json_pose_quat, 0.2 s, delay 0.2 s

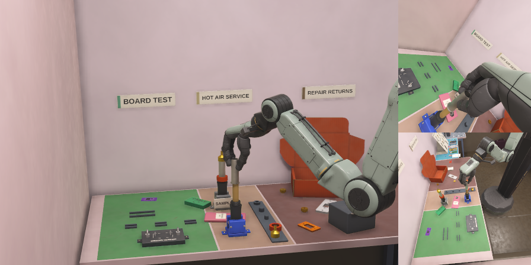R 662 138 237, 22 0 -98, 97 10 22, 15, tips 19 38 149, 31 71 149, 8 73 150, -13 52 68. Camera -679 993 733, 85 -46 -24, -48 -88 -2
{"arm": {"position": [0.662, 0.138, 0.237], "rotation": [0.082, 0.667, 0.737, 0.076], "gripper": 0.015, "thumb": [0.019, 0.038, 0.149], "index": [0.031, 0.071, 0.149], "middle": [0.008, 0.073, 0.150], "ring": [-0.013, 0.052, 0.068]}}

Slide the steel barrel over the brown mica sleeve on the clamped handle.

{"arm": {"position": [0.661, 0.138, 0.227], "gripper": 0.000, "thumb": [0.020, 0.056, 0.143], "index": [0.030, 0.064, 0.147], "middle": [0.008, 0.065, 0.147]}}
